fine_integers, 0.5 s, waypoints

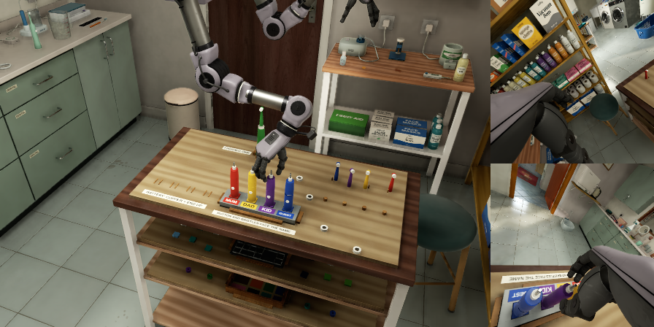R 391 -381 161, 1 0 -100, -63 -78 -1, 40, tips 15 19 124, 23 74 125, 5 74 125, -11 40 65, -27 37 59. L 520 278 461, 0 0 -100, -100 0 0, 96, tips 15 12 123, 26 -105 124, 5 -106 125, -16 -106 122, -40 -102 103. Base. Camera 679 -1402 953, -28 77 -58, 94 35 0
39052,-38053,16111,-29553,10513,-120,3983,1467,1950,12416,2296,7444,12529,500,7422,12533,-1133,4023,6540,-2697,3720,5910,52005,27843,46083,22216,-22211,2,9600,1502,1197,12309,2592,-10542,12444,500,-10619,12530,-1612,-10633,12168,-3972,-10202,10318,0,0,0

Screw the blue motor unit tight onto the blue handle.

39644,-38054,19345,-30470,7625,-46,3984,1499,1886,12416,2321,7449,12527,500,7392,12527,-1141,4025,6557,-2723,3713,5923,52010,27844,46088,22218,-22211,1,9600,1500,1197,12309,2592,-10542,12444,500,-10619,12530,-1612,-10633,12168,-3972,-10202,10318,8,-3,0
